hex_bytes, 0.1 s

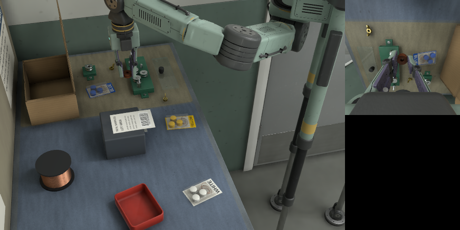R -141 804 1138, 1 100 0, -97 1 -23, 24. Base. Camera 895, 0 66 76, 100 0 0

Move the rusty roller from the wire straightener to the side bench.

8EA888862800800800D8D800800800
